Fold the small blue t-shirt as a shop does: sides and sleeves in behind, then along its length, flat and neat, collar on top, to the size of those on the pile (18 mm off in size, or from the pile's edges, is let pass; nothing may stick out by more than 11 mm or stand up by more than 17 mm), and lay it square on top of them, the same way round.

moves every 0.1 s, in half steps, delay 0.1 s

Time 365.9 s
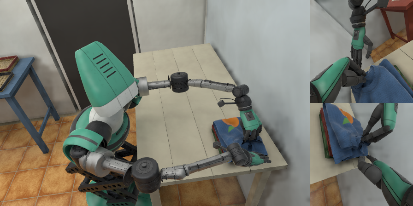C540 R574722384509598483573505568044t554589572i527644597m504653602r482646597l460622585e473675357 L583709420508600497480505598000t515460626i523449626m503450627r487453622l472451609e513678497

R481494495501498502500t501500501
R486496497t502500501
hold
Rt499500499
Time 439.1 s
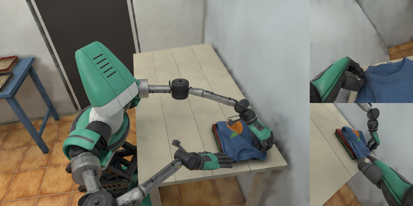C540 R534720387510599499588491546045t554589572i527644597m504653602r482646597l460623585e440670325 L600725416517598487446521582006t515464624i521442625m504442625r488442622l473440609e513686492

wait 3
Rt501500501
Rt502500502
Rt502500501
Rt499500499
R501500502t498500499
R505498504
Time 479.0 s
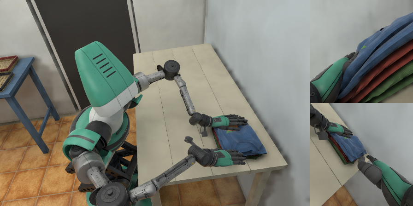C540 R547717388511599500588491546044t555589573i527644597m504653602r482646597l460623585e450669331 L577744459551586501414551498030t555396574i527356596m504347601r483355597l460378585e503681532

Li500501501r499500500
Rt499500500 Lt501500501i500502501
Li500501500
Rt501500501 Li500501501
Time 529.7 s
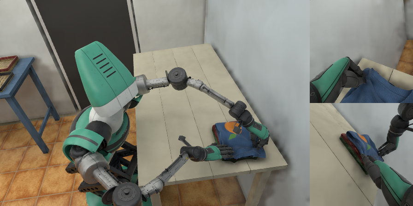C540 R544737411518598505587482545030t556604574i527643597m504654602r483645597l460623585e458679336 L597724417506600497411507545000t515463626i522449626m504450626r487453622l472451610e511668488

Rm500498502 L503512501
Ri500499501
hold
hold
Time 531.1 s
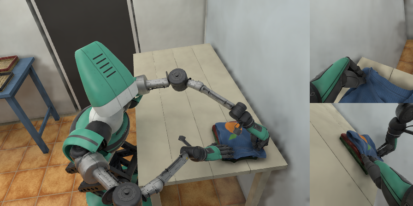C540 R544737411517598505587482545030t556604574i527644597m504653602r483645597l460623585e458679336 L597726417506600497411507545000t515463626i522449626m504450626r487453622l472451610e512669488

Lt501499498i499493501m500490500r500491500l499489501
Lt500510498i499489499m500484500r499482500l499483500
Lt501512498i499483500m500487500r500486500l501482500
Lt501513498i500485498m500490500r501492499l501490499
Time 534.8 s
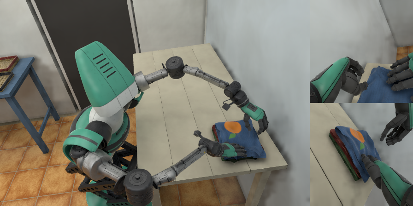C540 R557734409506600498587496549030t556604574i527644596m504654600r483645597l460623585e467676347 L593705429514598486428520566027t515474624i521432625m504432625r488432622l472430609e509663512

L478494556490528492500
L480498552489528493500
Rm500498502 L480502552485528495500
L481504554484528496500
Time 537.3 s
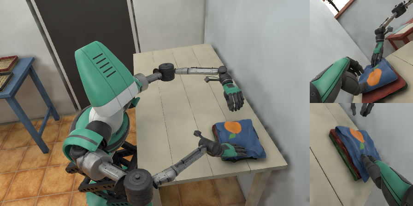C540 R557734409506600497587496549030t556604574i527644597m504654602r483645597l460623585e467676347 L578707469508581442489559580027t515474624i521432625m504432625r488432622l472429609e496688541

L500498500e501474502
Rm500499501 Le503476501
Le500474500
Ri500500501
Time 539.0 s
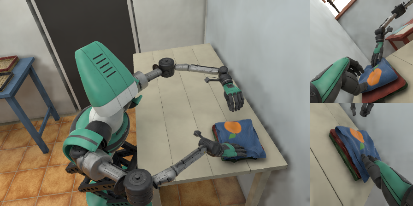C540 R557734409506600497587496549030t556604574i526643597m504653601r483645597l460623585e467676347 L579708469508580440490560579027t515474624i521432625m504432625r488432622l472429609e497681541

L502518499493502500500
L502518499492502498500
L501520502490502499500
L501520502491502501500
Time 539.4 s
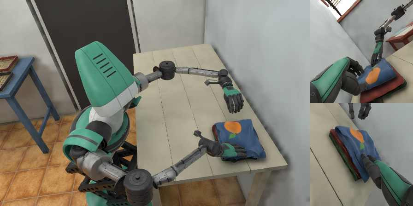C540 R557734409506600497587496549030t556604574i527644597m504653602r483645597l460623585e467676347 L579712469507576436492564576027t515474624i521432625m504432625r488432622l472429609e497686541

L503520501493502500500
L502518499492502498500
L503520501492502498500
Rm500500501 L501520502490502499500
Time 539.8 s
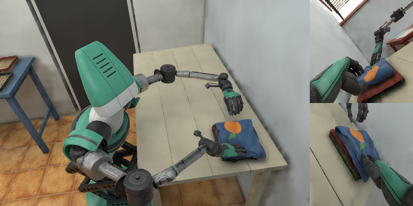C540 R557734409506600497587496549030t556604574i527644597m504653602r483645597l460623585e467676347 L579716469507572431493569572027t515474624i521432625m504432625r488432622l472429609e498692539

L503522501491502501500
Ri499500500 L501522497493502500500
Rm500500499 L502520492
Rm500501498 L502520480497500499500e504524484
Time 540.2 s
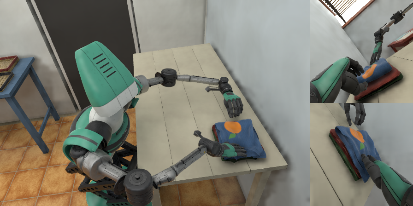C540 R557734409506600497587496549030t556604574i527644597m504654602r483645597l460623585e467676347 L580720469506568427494573568027t515474624i521432625m504432625r488432622l472429609e498697536

L502516473e503526482
Rm500501498 L501512471500500500500e505520485
Ri501500500 L502504476e505512490
Rm500501497 L502502480e504510491
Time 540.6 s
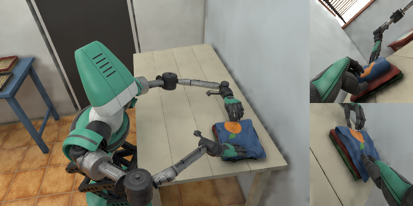C540 R557734409506600498587496549030t556604574i526644596m504652604r483645597l460623585e467676347 L580723465506567426495574567027t515474624i521432625m504432625r488432622l472429609e499701533

Rm500502496 L500498488e501506495
Rm500503495 L500498496
Rm499503494
Rm499503493
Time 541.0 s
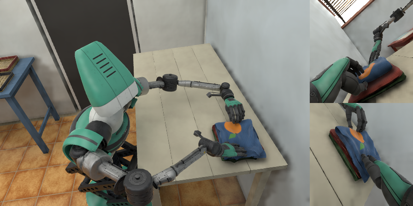C540 R557734409506600498587496549030t556604574i527644596m505652604r483645597l460623585e467676347 L581723462506567426495574567027t515474624i521432625m504432625r488432622l472429609e500702532

Rm499504492
Rm500504492
Ri500499501m500500499
Rm501495507
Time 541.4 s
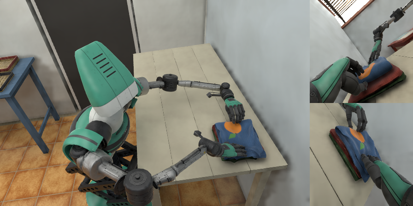C540 R557734409506600497587496549032t556604574i527644596m504657595r483645597l460623585e467676347 L581724462506567426495574567027t515474624i521432625m504432625r488432622l472429609e500702532

Rm501494509
hold
Rm500499503
Rm500500501
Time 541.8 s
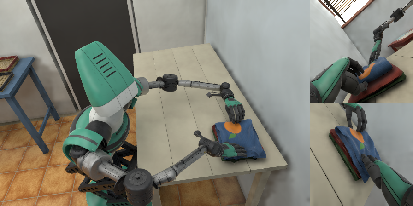C540 R557734409506600497587496549030t556604574i527643597m505653602r483645597l460623585e467676347 L581724462506567426495574567027t515474624i521432625m504432625r488432622l472429609e500702532

Ri499500500
hold
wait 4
L500500496
Ri501500500 L499500491
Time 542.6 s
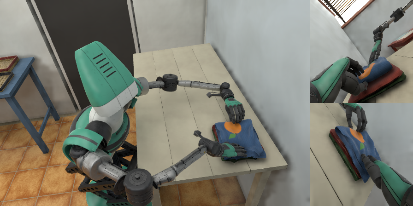C540 R557734409506600497587496549030t556604574i526643597m504654602r483645597l460623585e467676347 L581724461506567426495574567027t515474624i521432625m504432625r488432622l472429609e500702532

L501500490e502510492
L501500490e502512492
hold
Rm500499501
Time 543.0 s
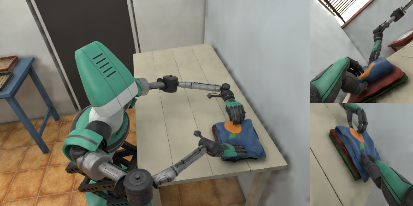C540 R557734409506600497587496549030t556604574i527644597m504654602r483645597l460623585e467676347 L581724460506567426495574567027t515474624i521432625m504432625r488432622l472429609e500704530

L500498500
hold
Lt500498500i500501500m500502500r500503500l500503500
Lt500496500i500504500m500504500r500505500l500505500
Lt500496500m500504500r500505500l500505500
Rm500499500 Lt500496500i500504500m500505500r500505500l500505500
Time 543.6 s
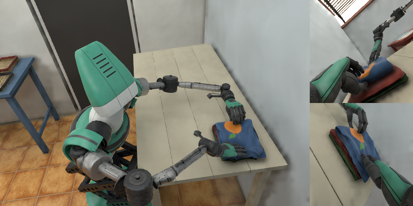C540 R557734409506600497587496549030t556604574i527644597m504654602r483645597l460623585e467676347 L581724460506567426495574567024t515473624i521433625m504434625r488434622l472432609e500704530

Lt500496500i500504500m500505500r500505500l500505500
Li500504500m500505500r500506500l500505500
Ri499500500 Lt500496500i500504500m500505500r500506500l501505500
Rm500499502 Lt500496500i500504500m500505500r500506500l501505500
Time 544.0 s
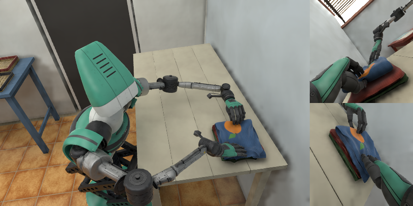C540 R557734409506600497587496549030t556604574i527644597m504653601r483645597l460623585e467676347 L581724460506567426495574567013t515468624i521439625m504441625r488442622l472439609e500704530

Lt500496500i500504500m500505500r500506500l500505500
Lt500495500i500505500m500505500r500506500l500505500
Lt500495500i500505500m500506500r500506499l500505500
Lt500494500i500506500m500506500r500505499l500505500
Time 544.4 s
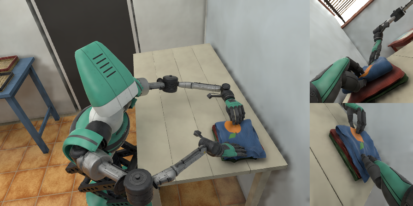C540 R557734409506600497587496549030t556604574i526644596m504653602r483645597l460623585e467676347 L581724460506567426495574567006t515465625i521443626m504446626r487449622l472445609e500704530

Ri500499501 Lt500492499i500507499m500507499l500505500
Lt499497499i500508499
Li500508498
Lt500487496m501505497
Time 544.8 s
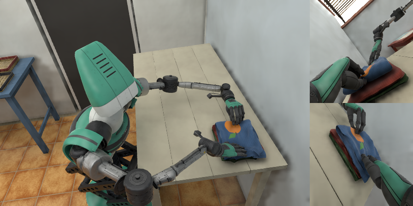C540 R557734409506600497587496549030t556604574i526643597m504653602r483645597l460623585e467676347 L581724460506567426495574567003t515465626i522446627m503449627r487452621l472451609e500704530

Ri501500500 Lt501479494i499508497m501506497
Lt502474491i498510495m501507496
Rm499499502 Li498511495
hold
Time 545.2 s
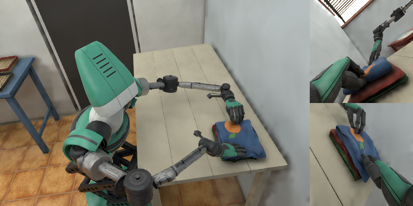C540 R557734409506600497587496549030t556604574i527643597m504653602r483645597l460623585e467676347 L581724460506567426495574567001t516464626i522447626m503449627r487453621l472451609e500704530

hold
Rm500498501
hold
Rm500499500
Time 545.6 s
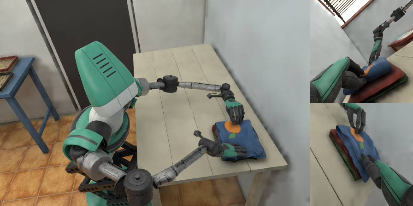C540 R557734409506600497587496549030t556604574i527643597m504653603r483645597l460623585e467676347 L581724460506567426495574567001t515463625i521446626m503449627r487452621l472451609e500704530

hold
Rm500499500
Ri499500500
Rm500500501
Rm500498502
Rm500499502
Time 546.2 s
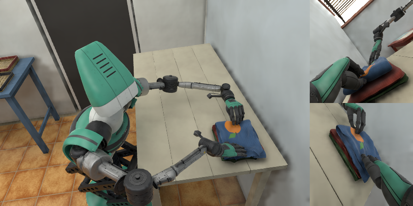C540 R557734409506600497587496549030t556604574i527643597m504653601r483645597l460623585e467676347 L581724460506567426495574567001t515463625i521446626m503449627r487452621l472451609e500704530

R500498500
R499488498
R496474498
R493458493
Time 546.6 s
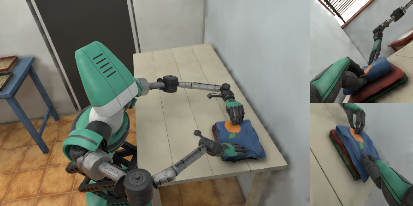C540 R557733409506600497587496549030t556604574i526643597m504653602r483645597l460623585e467676347 L581724460506567426495574567001t515463625i521446626m503449627r487452621l472451609e500704530

R493448488
R490452483m500501499
R488464480502500499500e481480481
R486472473501502497500 L498500504
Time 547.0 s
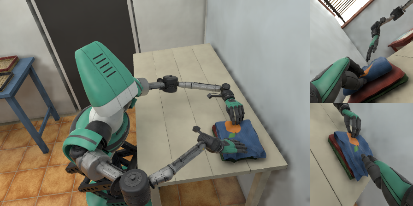C540 R555723406506600497587496549030t556604574i526643597m504653602r483645597l460623585e465673345 L581724460506567426495574567001t515463625i521446626m503449627r487453621l472451609e500704530

R483478468501502497500 L495498508500498500500
R481480460502502496500 L493498511500496500500e486510516
R479484454 L491500515500496500500e483512518
R479488450502502499500 L491500515500496500500e484510519
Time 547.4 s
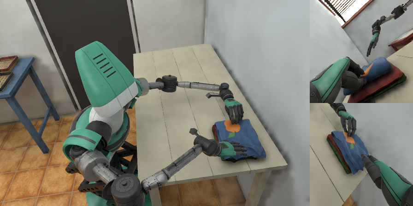C540 R552719399509600499588493548030t556604574i526643597m504654602r483645597l460623585e459670339 L580724461507567426494574567001t515463625i521446626m503449627r487452621l472451609e499705532

R479490450501504497500 L491498515500496500500e484508519
R481494458 L491500515500494500500e484508519
R485496467502502499500 L491498515e484506517
R491500482 L492498514500496500500e487506513
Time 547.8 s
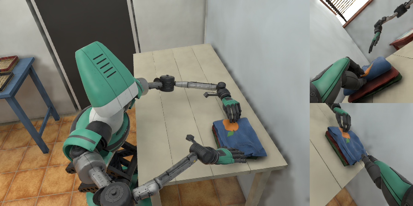C540 R548717390510599499588491546030t556604574i526643597m504654602r483645597l460623585e452670332 L578724464510567427491574567001t515463625i521446626m503449627r487452621l472451609e495707536

R499500494500500500500 L495500510e491508508
hold
hold
hold
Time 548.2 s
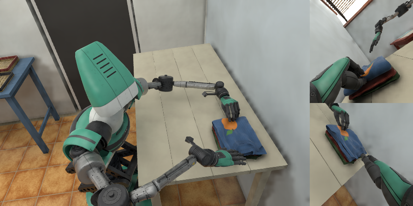C540 R547717388510599499588491546030t556604574i526643597m504654602r483645597l460623585e450671331 L577724466511567427490574567001t515463625i521446626m503449627r487452621l472451609e493708538

hold
hold
R498500501
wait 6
Lt502479492i499512496l500499500
Lt501489496i500504498m501500498r499493501l499494501
Lt500504499i500489501m501488499r499483502l499486501
Lt500512499i499486500m501485499r499481500l500481500
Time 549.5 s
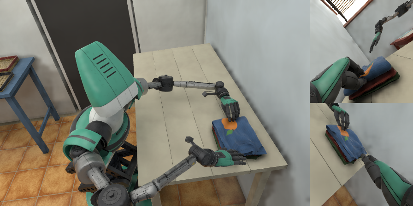C540 R547717388510599499588491546030t556604574i526643597m504654602r483645597l460623585e450671331 L577724466511567427490574567002t516463625i522445626m503447627r487449622l472448610e493708538

Lt499514500i499485500m501488499r501488499
Li500493498m500491499r501492499l501493499
Lt500504500i500498499m500496500l501495499
Lm500498500
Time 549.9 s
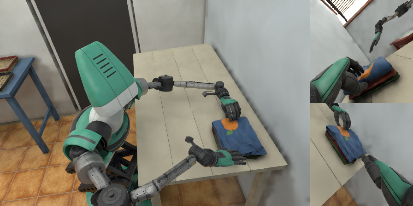C540 R547717388510599499588491546030t556604574i526643597m504654602r483645597l460623585e450671331 L577724466511567427490574567029t515475625i521430626m504433625r487433622l472431609e493708538

Ll500498500
hold
Le498508497
L499500498
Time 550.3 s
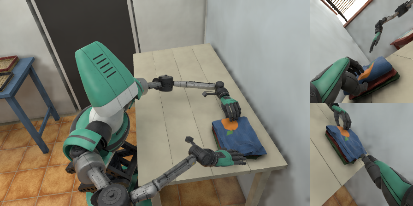C540 R547717388510599499588491546030t556604574i526643597m504654602r483645597l460623585e450671331 L577724466511567427490574567030t515476624i521431626m504431625r487430622l472428609e493708538

hold
L499498498e498508497
L499498498e497512495
L498498497e497512495
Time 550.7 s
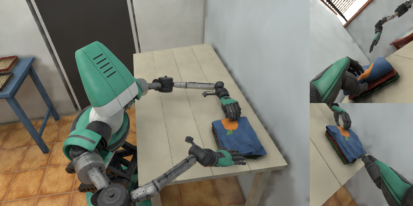C540 R547717388510599499588491546030t556604574i526643597m504654602r483645597l460623585e450671331 L577724466511567427490574567030t515476624i521431626m504431625r487430622l472428609e493710537

Le498508497
hold
hold
hold
L500500507
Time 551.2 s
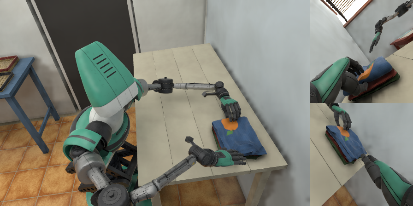C540 R547717388510599499588491546030t556604574i526643597m504654602r483645597l460623585e450671331 L577724466511567427490574567030t515476624i521431626m504431625r487430622l472428609e492711537

L498498515
L497496525
L496492533
L496488533503498501500e488498512
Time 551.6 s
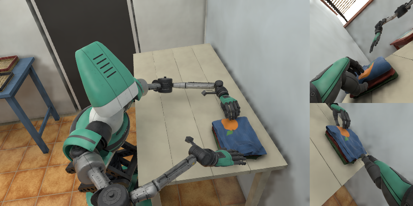C540 R547717388510599499588491546030t556604574i526643597m504654602r483645597l460623585e450671331 L577723470511567427490574566030t515476624i521431626m504431625r487430622l472428609e491711538

L496484528505496501500e489498513
L496480521505494501500
L498476515507494500500
L499474510508492502500
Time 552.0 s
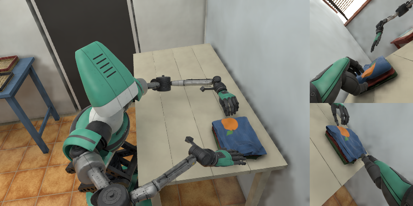C540 R547717388510599499588491546030t556604574i526643597m504654602r483645597l460623585e450671331 L576719475513570430487571569030t515476624i521431626m504431625r487430622l472428609e489709542

L499474505508492502500
L498476501507490503500
L499476498505488501500
L499478498505486501500
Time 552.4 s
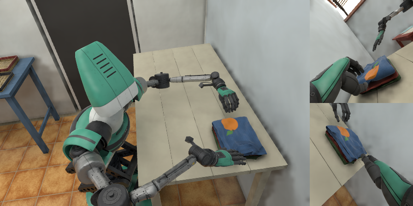C540 R547717388510599499588491546030t556604574i526643597m504654602r483645597l460623585e450671331 L576715476516574434482568571030t515476624i521431626m504431625r487430622l472428609e488707545

L499476498505486501500
L498476497505488501500
L499478494505488501500
L499480494505488501500
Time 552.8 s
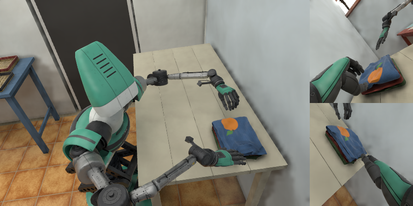C540 R547717388510599499588491546030t556604574i526643597m504654602r483645597l460623585e450671331 L576711475521577439475564572030t515476624i521431626m504431625r487430622l472428609e485703548

L499482494505490501500
L500486496503492501500
L500490496
L499496498503498501500
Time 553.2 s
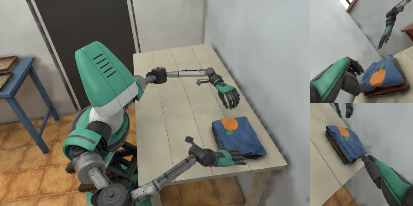C540 R547717388510599499588491546030t556604574i526643597m504654602r483645597l460623585e450671331 L576707474524578443469562572030t515476624i521431626m504431625r487430622l472428609e484700551

hold
L500498500500500500500
L500500500
hold
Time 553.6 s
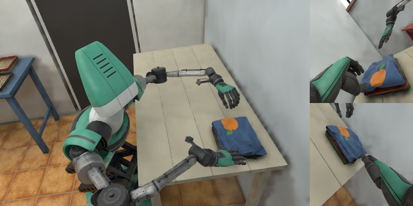C540 R547717388510599499588491546030t556604574i526643597m504654602r483645597l460623585e450671331 L576707474524579444469561573030t515476624i521431626m504431625r487430622l472428609e484700551

hold
Lt515494500i501490501m500495502r500499500
Lt540475492i502466497m500477504r499488502l499496500
Lt550455477i504442484m500443496r498461499l495482498
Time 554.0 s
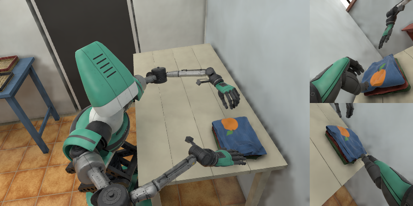C540 R547717388510599499588491546030t556604574i526643597m504654602r483645597l460623585e450671331 L576707474524579444469561572032t524473625i521424626m504427627r487429622l472428609e484700551

Lt535442461i504444476m500432482r497445489l491465489
Lt501441456i503464478m500446475r496442474l490459480
Lt488462470m500477485l494470481
Lt488484488i501493493m500490491l498487490
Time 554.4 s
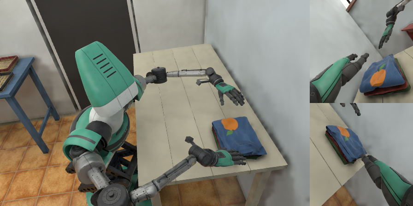C540 R547717388510599499588491546030t556604574i526643597m504654602r483645597l460623585e450671331 L576707474524579444469561572032t568405579i526362603m504354609r483365607l462388595e484700551

Lt492496500i501495495m500494494r500495495l499494493
Lt496499501l499496496e499492503
Lt497499500l499497497e498478508
Le499468510
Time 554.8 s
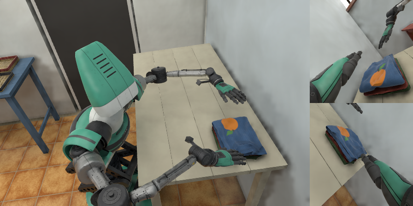C540 R547717388510599499588491546030t556604574i526643597m504654602r483645597l460623585e450671331 L576707474524579444469561572030t556397575i527356597m504347602r482355597l460377585e484700551

Le499466510
Le498468508
Le499472505
Le500472504
